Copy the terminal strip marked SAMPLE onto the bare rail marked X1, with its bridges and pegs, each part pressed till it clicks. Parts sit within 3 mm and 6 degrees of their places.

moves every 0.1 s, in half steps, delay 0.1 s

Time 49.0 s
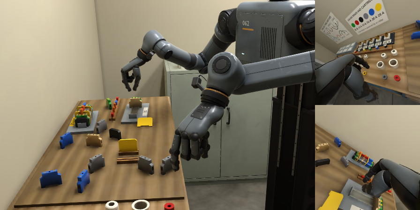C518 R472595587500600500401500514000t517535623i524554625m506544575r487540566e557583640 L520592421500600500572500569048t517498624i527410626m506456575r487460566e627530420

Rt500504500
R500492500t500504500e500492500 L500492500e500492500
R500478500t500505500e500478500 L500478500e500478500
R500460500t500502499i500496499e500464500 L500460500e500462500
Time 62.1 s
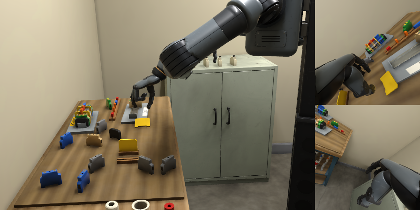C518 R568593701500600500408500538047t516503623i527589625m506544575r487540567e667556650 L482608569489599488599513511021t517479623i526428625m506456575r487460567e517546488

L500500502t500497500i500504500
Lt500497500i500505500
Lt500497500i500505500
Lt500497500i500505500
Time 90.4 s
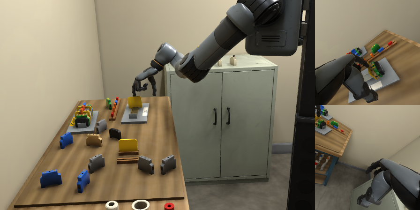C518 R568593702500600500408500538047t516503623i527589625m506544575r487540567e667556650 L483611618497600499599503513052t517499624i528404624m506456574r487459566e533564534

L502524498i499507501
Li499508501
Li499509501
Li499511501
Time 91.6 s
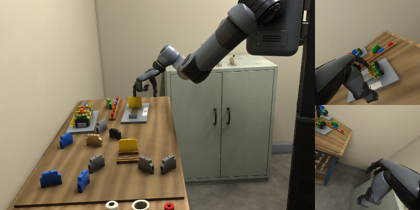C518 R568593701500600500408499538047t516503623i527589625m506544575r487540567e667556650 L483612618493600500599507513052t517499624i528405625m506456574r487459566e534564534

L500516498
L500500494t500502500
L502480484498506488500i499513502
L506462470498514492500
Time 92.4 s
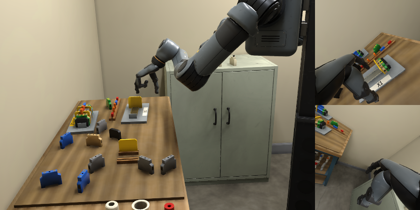C518 R568593702500600500408500538047t516503623i527589625m506544575r487540567e667556650 L486604604498600499599502489052t517501624i528410626m506456575r487459566e530567512

L511492422500536498500
L513494422500536500500
L513496422498538500500i500499500
L513496422500538498500e509468396
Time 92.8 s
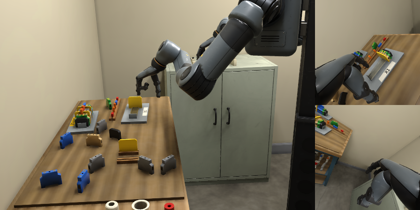C518 R568594702500600500408500538047t516503623i527589625m506544575r487540567e667556650 L488603587498600499592501462053t517501624i528406625m506456575r487459566e532566489

L511498422500536498500e511458396
L511498422500536500500
L511498422500536500500
L513498422500536498500
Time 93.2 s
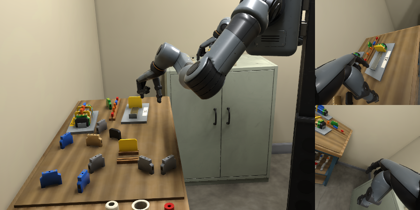C518 R568594702500600500408500538047t516503623i527589625m506544575r487540567e667556650 L491602570498600500579501438054t517501624i528406625m506456575r487459566e535556467

L513500422500536498500
L513500424500536498500
L511500424500538500500
L511500422500538500500
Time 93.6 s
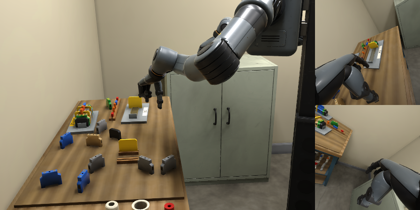C518 R568594702500600500408500538047t516503623i527589625m506544575r487540567e667556650 L493602554499600500558501419054t517501624i528406625m506456575r487459566e540538451

L511502422500536498500
L513502424500536498500
L511502422500536500500
L509502420500536500500
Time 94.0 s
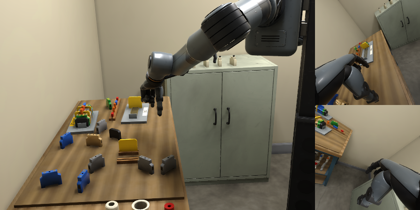C518 R568594702500600500408500538047t516503623i527589625m506544575r487540567e667556650 L496603537499600500534501406054t517501624i528406625m506456575r487459566e543515444

L507504422498534500500
L507506424498534500500
L511506424498536500500
L513506424498538498500
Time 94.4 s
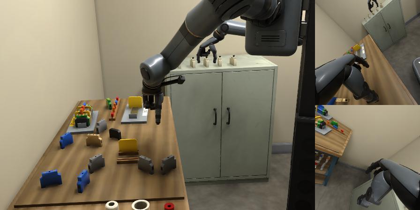C518 R568594702500600500408500538047t516503623i527589625m506544575r487540567e667556650 L498604521498600500508500400054t517501624i528406625m506456575r487459566e545501444

L513506424498538498500
L513508424498540498500
L513510424498540498500
L513510422498538498500
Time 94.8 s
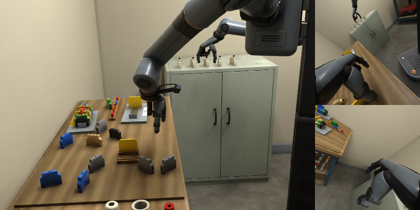C518 R568594702500600500408500538047t516503623i527589625m506544575r487540567e667556650 L501605505499600500480500402054t517501624i528406625m506456575r487459566e547498444

L513512422498538498500
L515516424498538498500
L513520426500538498500
L511522428498536498500
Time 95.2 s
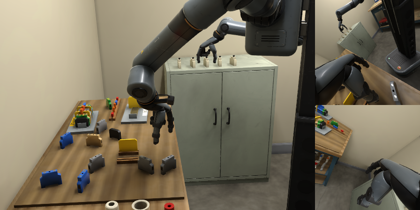C518 R568594702500600500408500538047t516503623i527589625m506544575r487540567e667556650 L503608489499600501454500411054t517501624i528406625m506456575r487459566e547499444

L509526442498528498500
L506528462498520498500
L504520480
hold
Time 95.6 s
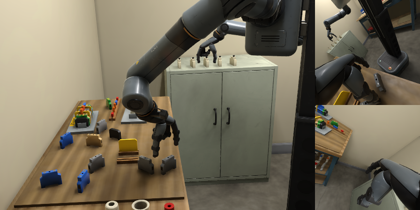C518 R568594702500600500408500538047t516503623i527589625m506544575r487540567e667556650 L505613480500600500441500419054t517501624i528406625m506456575r487459566e546503443

hold
hold
L500500500
L500502500t500498500i500502500
L504516502500502500500t500495500i500505500
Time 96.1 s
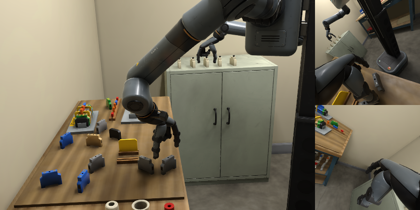C518 R568594702500600500408500538047t516503623i527589625m506544575r487540567e667556650 L505613479500600500441500419054t517501624i528406625m506456575r487459566e546503443

L508530502502506500500
L508536502t500496500i500505500
L502532500t500496500i500505500
L500520500t500496500i500505500
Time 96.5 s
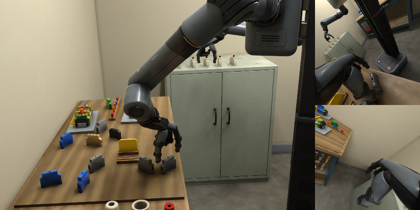C518 R568594702500600500408500538047t516503623i527589625m506544575r487540567e667556650 L506619480500600501439501421046t517496624i527412625m506456575r487459566e545509443

Lt500496500i500505500
Lt500496500i500505500
Li500505500
Lt500497500i500505500
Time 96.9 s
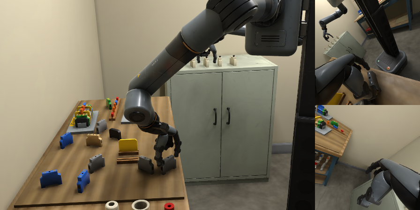C518 R568594702500600500408500538047t516503623i527589625m506544575r487540567e667556650 L506621480500600501439501421037t517491624i527419625m506456575r487459566e545510443

Li500505500
Lt500497500i500505500
Lt500497500i500505500
Lt500497500i500505500
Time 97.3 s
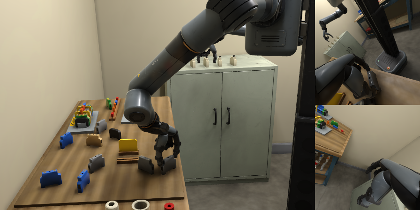C518 R568594702500600500408500538047t516503623i527589625m506544575r487540567e667556650 L506621480500600501439501421031t517488624i526425625m506456575r487459566e545510443

Lt500496500i500505500
Lt500496500i500505500
Lt500495500i500505500
Lt500494500i499506499
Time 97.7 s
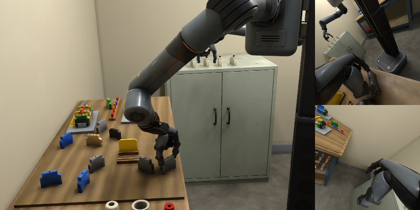C518 R568594702500600500408500538047t516503623i527589625m506544575r487540567e667556650 L506621480500600501439501421027t517486624i526429625m506456575r487459566e545510443

Lt501487498i499513496m500500497r500500497
Lt502480496i499519494
Lm500500497r500500497
Lt503478496i499520494m500500497r500500497
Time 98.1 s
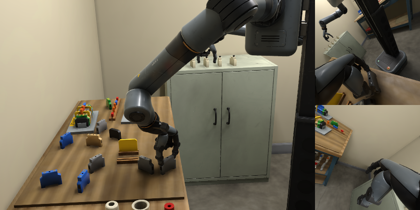C518 R568594702500600500408500538047t516503623i527589625m506544575r487540567e667556650 L506621480500600501439501421024t516484623i526430625m506456572r487459564e545510443

Lt503479496m500500497r500500497
L500496500m500500497r500500497
L500478500
L500454502500498500500t504479496m500500497r500499497
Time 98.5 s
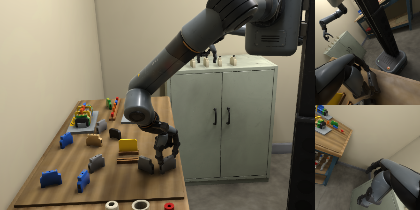C518 R568594702500600500408500538047t516503623i527589625m506544575r487540567e667556650 L506619480500600501439501421024t515484623i526430625m506456568r487459560e545508443

L496436520500490500500
L492428538500482500500
L485440558500472500500t505479496m500500497r500499498
L481460570500466500500
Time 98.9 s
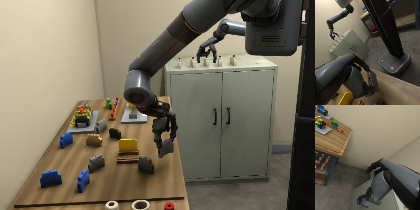C518 R568594702500600500408500538047t516503623i527589625m506544575r487540567e667556650 L504606487500600500450500414024t515484623i526430625m506456565r487458558e547497444

L481474574502462500500
L479480574502460500500
L481484574502460500500
L481486576502462500500
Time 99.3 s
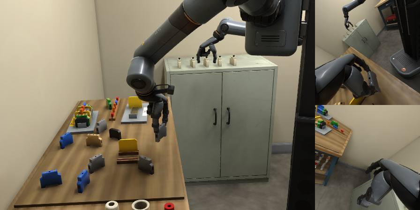C518 R568594702500600500408500538047t516503623i527589625m506544575r487540567e667556650 L500601503500600500476500403024t516484623i526430625m506456564r486458557e547496444

L481486576502462500500
L481488576500462500500
L481490576500462500500
L481492576502462500500
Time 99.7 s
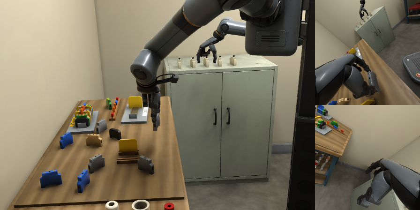C518 R568594702500600500408500538047t516503623i527589625m506544575r487540567e667556650 L496599519500600499504499400024t516484623i526430625m506456564r486458556e546499444

L483492578502462500500
L483492578502462500500
L483494578502462500500
L483494578500464500500t505479496m500499500
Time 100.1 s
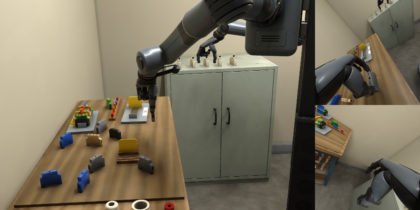C518 R568594702500600500408500538047t516503623i527589625m506544575r487540567e667556650 L492597535501600500532500405024t516484623i526430625m506456564r486458556e542509445

L483496576500462502500e476584518
L479496574500460502500e474586526
L479498574500460500500e474594536
L479498576500462500500e471598548
